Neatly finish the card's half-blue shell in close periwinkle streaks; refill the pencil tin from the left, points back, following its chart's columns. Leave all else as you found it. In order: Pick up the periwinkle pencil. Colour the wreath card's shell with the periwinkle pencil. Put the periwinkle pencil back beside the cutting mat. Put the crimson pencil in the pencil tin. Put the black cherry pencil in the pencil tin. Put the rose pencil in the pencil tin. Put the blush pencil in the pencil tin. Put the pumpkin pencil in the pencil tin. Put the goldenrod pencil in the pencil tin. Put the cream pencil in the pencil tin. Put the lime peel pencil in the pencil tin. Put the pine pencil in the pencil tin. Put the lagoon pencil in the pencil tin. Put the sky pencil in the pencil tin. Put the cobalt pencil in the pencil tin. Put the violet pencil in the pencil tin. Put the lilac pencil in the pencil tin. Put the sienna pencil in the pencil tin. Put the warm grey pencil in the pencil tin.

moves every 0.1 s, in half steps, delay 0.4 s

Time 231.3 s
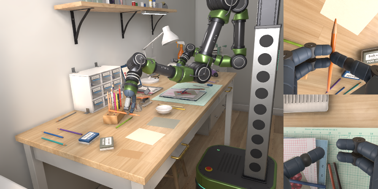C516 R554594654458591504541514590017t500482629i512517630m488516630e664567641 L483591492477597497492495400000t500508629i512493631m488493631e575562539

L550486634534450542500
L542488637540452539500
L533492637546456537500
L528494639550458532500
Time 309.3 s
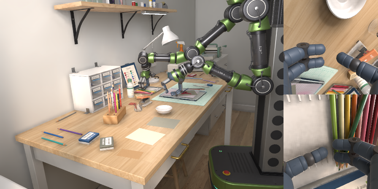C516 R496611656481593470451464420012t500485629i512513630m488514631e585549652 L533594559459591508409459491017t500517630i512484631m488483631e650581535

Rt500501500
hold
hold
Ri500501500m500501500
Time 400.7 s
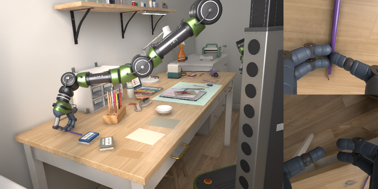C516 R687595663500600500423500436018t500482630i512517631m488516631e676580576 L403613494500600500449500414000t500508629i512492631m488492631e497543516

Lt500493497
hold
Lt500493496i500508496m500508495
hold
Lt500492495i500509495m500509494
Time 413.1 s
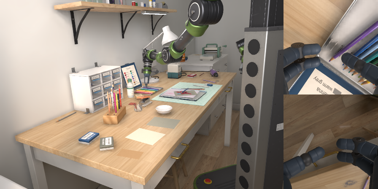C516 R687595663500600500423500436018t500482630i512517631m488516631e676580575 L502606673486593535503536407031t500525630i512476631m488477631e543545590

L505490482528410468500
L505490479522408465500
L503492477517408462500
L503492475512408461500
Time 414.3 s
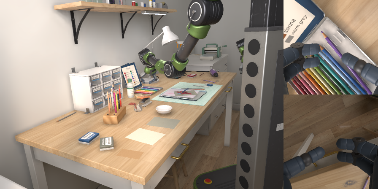C516 R687595663500600500423500436018t500482630i512517631m488516631e676580576 L502601666471593524594523524032t500525630i512476631m488476631e543560574

L500512497476434484500
L500518497482448490500
L500518500487464493500
L500516500493478496500
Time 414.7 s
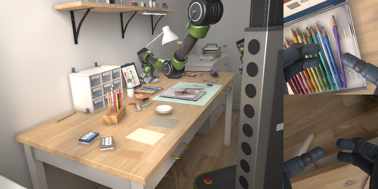C516 R687595663500600500423500436018t500482630i512517631m488516631e676580576 L503602663482598501574513566032t500525630i512476631m488476631e541557577

hold
hold
hold
hold
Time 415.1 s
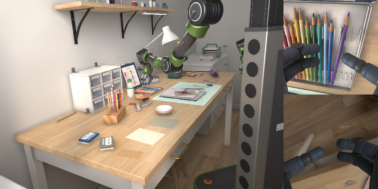C516 R687595663500600500423500436018t500482630i512517631m488516631e676580576 L503606663491599486553517583032t500525630i512476631m488476631e540554580

L501506499
L501514499499502501500
L501520499
L501520499
L501516499
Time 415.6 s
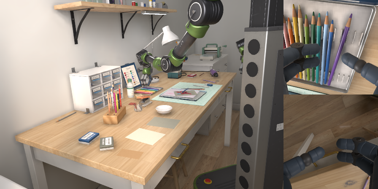C516 R687595663500600500423500436018t500482630i512517631m488516631e676580575 L503606663491599485551517584032t500525630i512476631m488476631e540553580

L501510499
L501506499
hold
L497502494
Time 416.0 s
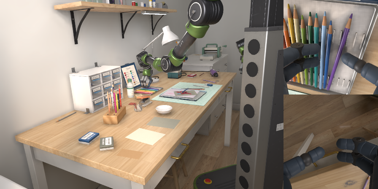C516 R687595663500600500423500436018t500482630i512517631m488516631e676580575 L503610663491598484551518584032t500525630i512476631m488476631e540553581

L496498490
L495498489
L496496490
L496494490
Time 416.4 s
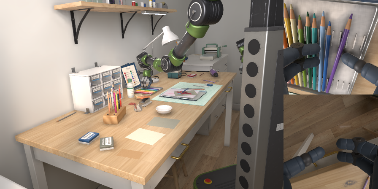C516 R687595663500600500423500436018t500482630i512517631m488516631e676580576 L503611663491598485551518584032t500525630i512476631m488476631e540553581

L495494491
L495494489
L496496490t500499500
L497496491
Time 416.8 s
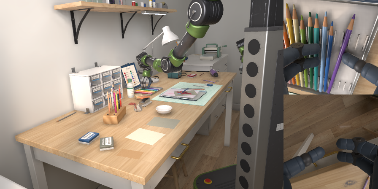C516 R687595663500600500423500436018t500482630i512517631m488516631e676580576 L502611662491598485552518584032t500526630i512476631m488476631e540554580

hold
L499492499
L500488500
L501476501
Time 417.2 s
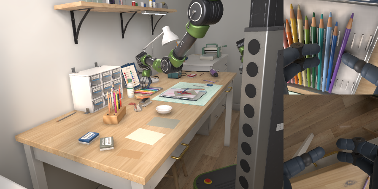C516 R687595663500600500423500436018t500482630i512517631m488516631e676580576 L501610660491598485552518584031t500525629i512476631m488476631e540555579

L503470500
L501474499
hold
hold
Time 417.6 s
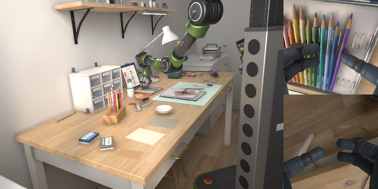C516 R687595663500600500423500436018t500482630i512517631m488516631e676580576 L501609660491598485552518584031t500525629i512476631m488476631e540555579

hold
hold
L511500500499504501500t500495500i500505500m500505500
L523500501496508504500
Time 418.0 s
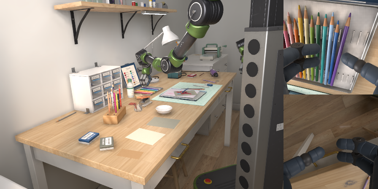C516 R687595663500600500423500436018t500482630i512517631m488516631e676580576 L501606660491598485552518584031t500525629i512476631m488476631e540555579

L532504502493512507500t500495500i500505500m500505500
L532506502491512505500t500499499i500501499m500501499
L524512502493510504500t500497499i500503499m500503499
L513516499t500499500i500501500m500501500
L504518499t500497499i500502499m500502499
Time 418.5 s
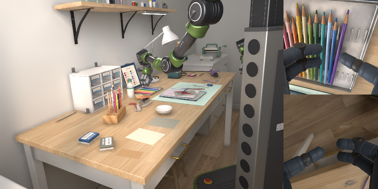C516 R687595663500600500423500436018t500482630i512517631m488516631e676580576 L504606661489598483554520582022t500520629i512481631m488481631e541555580

L501518499t500496498i500504499m500503499
L500516497t500499500i500501500m500501500
L501512499t500499500i500502500m500501500
Lt500502502i500499501m500499501
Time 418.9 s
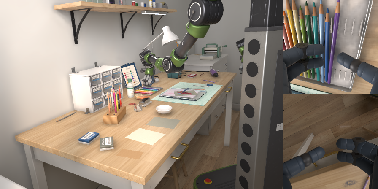C516 R687595663500600500423500436018t500482630i512517631m488516631e676580576 L506608661486597481557524579018t500518629i512482630m488482630e543555581

L501504499
hold
L500500497t500496500i500504500m500504500
Lt500495500i500505500
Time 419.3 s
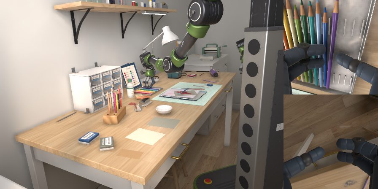C516 R687595663500600500423500436018t500482630i512517631m488516631e676580576 L507611661486597480557524579015t500516628i512484630m488484630e543555581

Lt500495500i500505500m500505500
Lt500495500i500505500m500505500
Lt500495500i500505500m500505500
Lt500495500i500505500m500505500
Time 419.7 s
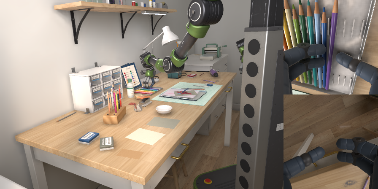C516 R687595663500600500423500436018t500482630i512517631m488516631e676580576 L507611661486597481557524579011t500514629i512487631m488486630e543555580

Lt500495500i500505500m500505500
Lt500499500i500501499m500502500
L501500499t500499498i500502498m500500499
Lt500497497i500503497m500501498
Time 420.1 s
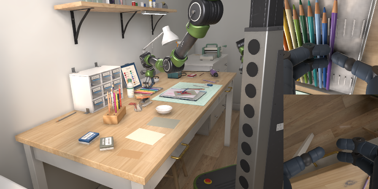C516 R687595663500600500423500436018t500482630i512517631m488516631e676580576 L506611661486597481557524579000t500509630i512491631m488491630e543555580

hold
Lt500497499m500501500
Lm500501500
Li500501500
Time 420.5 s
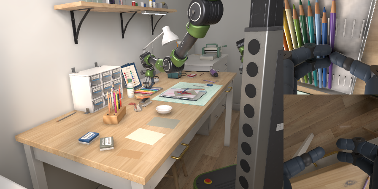C516 R687595663500600500423500436018t500482630i512517631m488516631e676580576 L507611661486597481557524579000t500507629i512493630m488493630e543555580

hold
Li500502500m500501500
Lt500498499m500502500
Lt500497498i500503499m500502499
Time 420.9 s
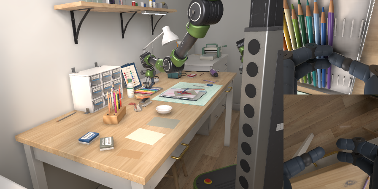C516 R687595663500600500423500436018t500482630i512517631m488516631e676580576 L507611661486597481557524579000t500505628i512494629m488494629e543555580

Lm500502499
L502492496t500499499i500501499m500501499
L504480493t500501500i500499500m500500501
L519458482504496496500t500510502i500491501m500491501
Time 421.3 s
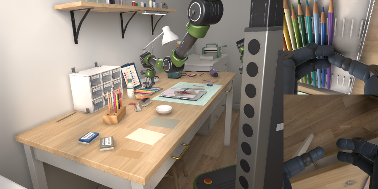C516 R687595663500600500423500436018t500482630i512517631m488516631e676580576 L507611661486597481557524579000t500505628i512495629m488495629e543555580

L535436470507494490500t500513502i500488501m500489501
L556418455512486483500i500490501
L574404444519480479500
L581400440523476481500
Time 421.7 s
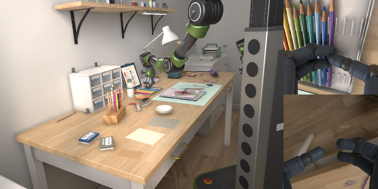C516 R687595663500600500423500436018t500482630i512517631m488516631e676580576 L507609660486597481557523579000t500507628i512493630m488493630e544556580

L579400444524478488500
L568408449520484495500
L555424459514490498500
L539448468507494499500
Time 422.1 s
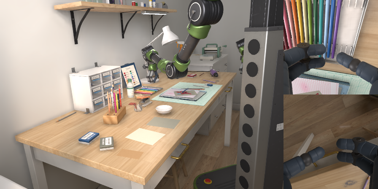C516 R687595663500600500423500436018t500482630i512517631m488516631e676580576 L518595653497599490551510586016t500518630i512484631m488484630e548564570

L525472479
L514488486500498500500
L507496493
hold
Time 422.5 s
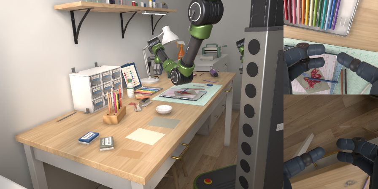C516 R687595663500600500423500436018t500482630i512517631m488516631e676580576 L528581646500600500544500590017t500518630i512483631m488484630e553570563

hold
hold
B500500503
B501498513
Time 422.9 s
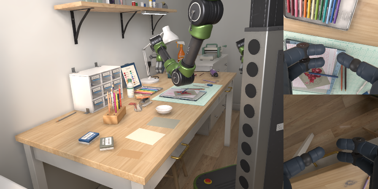C516 R687595663500600500423500436018t500482630i512517631m488516631e676580576 L530580644500600500543500590017t500518630i512483631m488484630e553570562

B501497526
B502495539
B502494549
B503492559
B503491568
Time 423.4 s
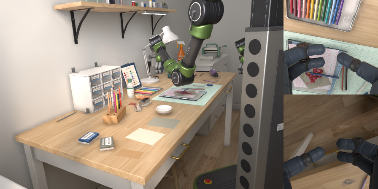C516 R683595665500600500425500434018t500482630i512517631m488516631e675580578 L526580641500600500540500592017t500518630i512483631m488484630e553570560

B504491574
B504490578
B504490579
B504490579
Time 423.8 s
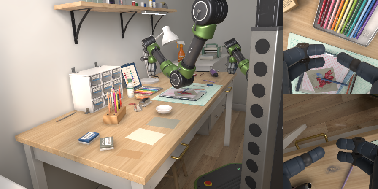C516 R660595674500600500437500422018t500482630i512517631m488516631e667580586 L510580624500600500524500597017t500518630i512483631m488484630e550570549

B504491576
B504491571
B503492563
B502493554
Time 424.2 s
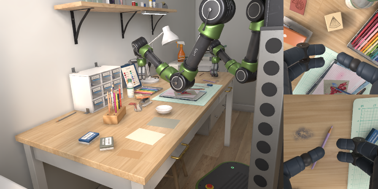C516 R628595680500600500457500410018t500482630i512517631m488516631e655580596 L493580597500600500502500600017t500518630i512483631m488484630e549570532

B502495543
B502496531
B501498518
hold
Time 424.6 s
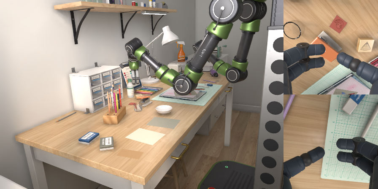C516 R601595679500600500474500403018t500482630i512517631m488516631e643580601 L484580572500600500483500599017t500518630i512483631m488484630e551570519

hold
hold
hold
hold
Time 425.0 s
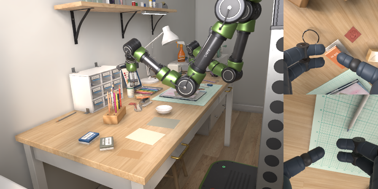C516 R592595677500600500480500402018t500482630i512517631m488516631e639580603 L482580563500600500477500597017t500518630i512483631m488484630e552570515

R508494503500502500500
R520490509500506500500
R545496521501520501500
R570510533501536501500
R596526546503558503500
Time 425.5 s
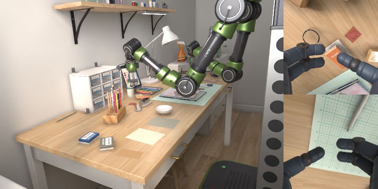C516 R592595677500600500480500402018t500482630i512517631m488516631e639580603 L482580563500600500477500597017t500518630i512483631m488484630e552570515

R615534554501574501500
R622532553501586501500
R621524545499586499500
R607520534499576499500
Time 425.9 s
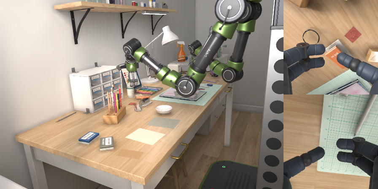C516 R602596682499600500463500407018t500482630i512517631m488516631e640580603 L482580563500600500477500597017t500518630i512483631m488484630e552570515

R590520522497560497500
R562522513499540496500
R538522505500522497500
R518516502
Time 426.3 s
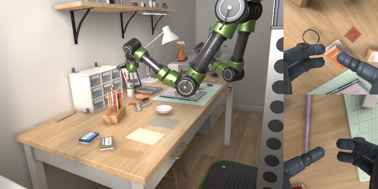C516 R621601690498600500425499434018t500482630i512517631m488516631e642580607 L482580564500600500477500597017t500518630i512483631m488484630e552570515

hold
hold
hold
R500510497
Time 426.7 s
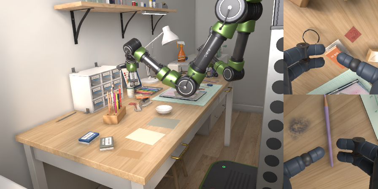C516 R629605692500600500414500448018t500482630i512517631m488516631e643580608 L482580564500600500477500597017t500518630i512483631m488484630e552570515

R501522499
R501532499
R501532499500498500500
R501526499
R501520499
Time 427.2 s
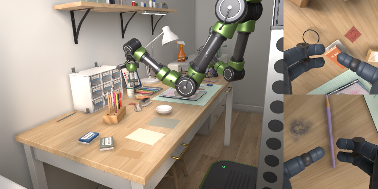C516 R630606692500600500414500449018t500482630i512517631m488516631e644580607 L482580564500600500477500597017t500518630i512483631m488484630e552570515

R501512499500500500500
R501506499
hold
hold
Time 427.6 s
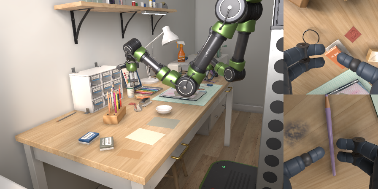C516 R630611692500600500415500448018t500482630i512517631m488516631e644580606 L482580564500600500477500597017t500518630i512483631m488484630e552570515

Rt500505500i500495500m500495500
hold
Rt500505500i500494500m500495500
Rt500505500i500494500m500495500
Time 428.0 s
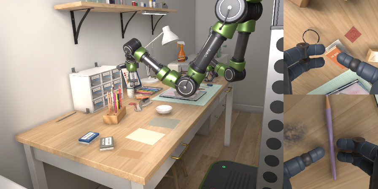C516 R630612692500600500415500448018t500482630i512517631m488516631e644580605 L482580564500600500477500597017t500518630i512483631m488484630e552570515

Rt500505500i500494500m500495500
Rt500505500i500494500m500495500
Ri500498500m500497500
Rt500503498i500497498m500498498
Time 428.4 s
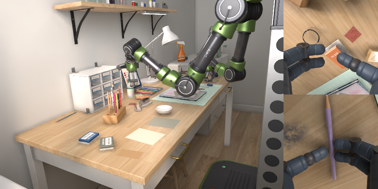C516 R630612692500600500415500448006t500488630i512511631m488511631e644580605 L482580564500600500477500597017t500518630i512483631m488484630e552570515

R501502499i500497497
Rt500504497i500495497m500496497
R501504499t500504498m500496498
hold
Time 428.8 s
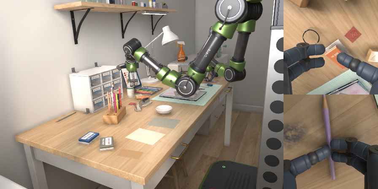C516 R630612692500600500415500448000t500492630i512508632m488508631e644580606 L482580563500600500477500597017t500518630i512483631m488484630e552570515

Rt500505498i500494497m500495498
hold
hold
Rt500506497i500493496m500494497
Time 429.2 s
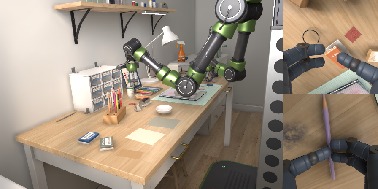C516 R630612692500600500415500448000t500492629i512507631m488507631e644580605 L482580563500600500477500597017t500518630i512483631m488484630e552570515

hold
Rt500507496i500492496m500493496
hold
hold
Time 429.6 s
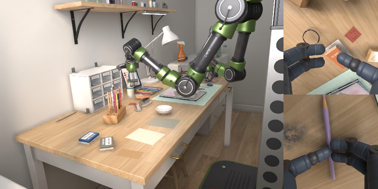C516 R630612692500600500415500448000t500492629i512507631m488507631e644580605 L482580563500600500477500597017t500518630i512483631m488484630e552570515

Rt500509495i500491494m500492495
hold
Ri500490494m500491495
Rt500510494m500490494
hold
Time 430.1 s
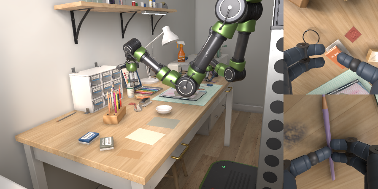C516 R630612692500600500415500448000t500492629i512507631m488507631e644580605 L482580563500600500477500597017t500518630i512483631m488484630e552570515

Rt500511493i500489493
hold
Rt500512493i500488492m500489493
hold
Rt500513492i500487492m500488492
hold
hold
Rt500514491i500486491m500487492
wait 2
R500498497
R500494497
R501490499
R501484499
R501476499
R501468499
R499462499
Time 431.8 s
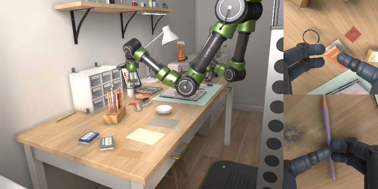C516 R630612692500600500415500448000t500492629i512507631m488507631e644580605 L482580564500600500477500597017t500518630i512483631m488484630e552570515

R494456497501500501500
R479448492504498507500
R458442485507496513500
R420448477512496524500
